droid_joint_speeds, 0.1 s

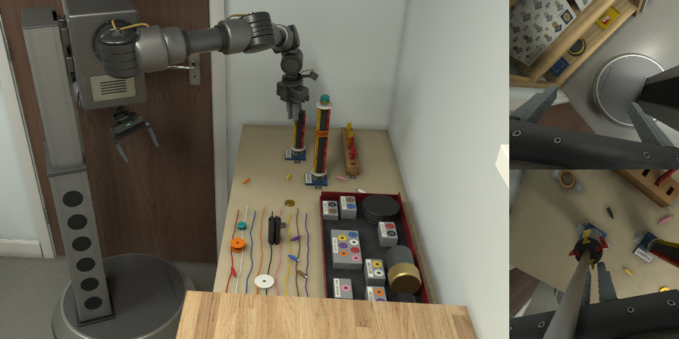R joints 93 -3 -122 55 -60 17 -48, 644 -61 942, 8 3 -100, 37 -93 0, 12. L joints -29 28 -68 136 55 -60 106, 134 105 808, 30 -34 -89, -95 -18 -25, 110. Torso joints 820. Base. Camera -83 -1647 1814, 29 79 -53, 94 -34 1

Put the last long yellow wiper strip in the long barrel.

[0.01, 0.01, 0.01, 0.04, 0.00, -0.02, 0.02, 0.88, -0.01, 0.00, 0.00, 0.00, 0.00, 0.01, -0.01, 0.00, 0.000, 0.000, 0.000, 0.00]
